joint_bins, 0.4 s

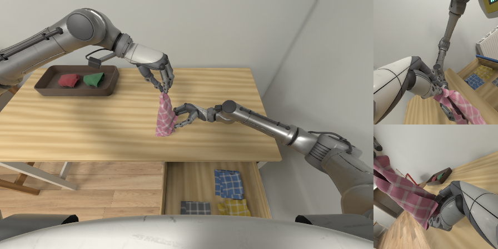R joints 35 38 -55 101 114 -27 15, 518 55 964, -51 83 -24, 86 51 -2, 30, tips 15 27 134, 25 73 136, 7 74 135, -11 74 132. L joints 58 59 -44 122 113 -58 -32, 515 75 1159, -4 -27 -96, 13 95 -28, 0, tips 17 -42 135, 26 -56 136, 7 -55 137, -11 -51 131. Torso joints 835. Base. Head 0 56. Camera 127 1 1522, 56 0 -83, 0 -100 0

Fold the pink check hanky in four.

129 120 142 112 142 94 107 73 128 128 128 128 128 128 128 128 128 128 128 128 128 128 128 128 128 128 128 0 128 128 128 128 128 128 128 128 128 128 128 128 128 128 128 128 128 128
